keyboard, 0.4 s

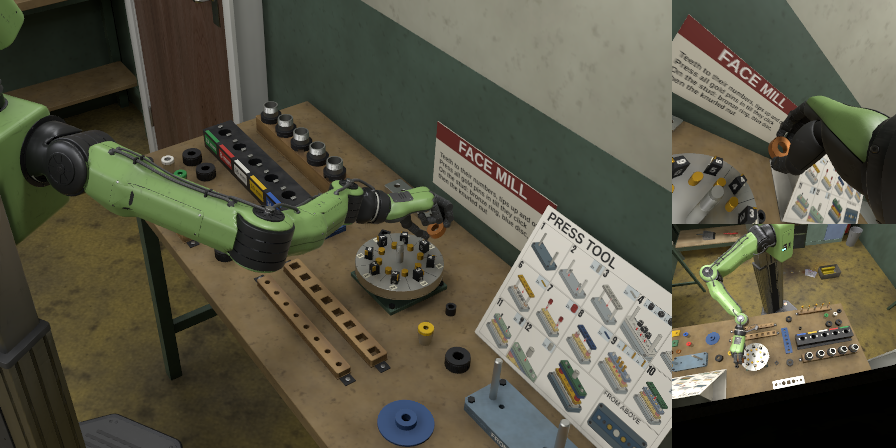R 191 1087 1360, 54 83 8, 79 -54 29, 31, tips 15 23 124, 25 68 126, 6 69 126, -10 43 56. Base. Camera 2063, 0 62 78, 100 1 0

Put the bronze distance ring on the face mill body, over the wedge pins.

> a13 f20 w24 k6 q26 j6 x14
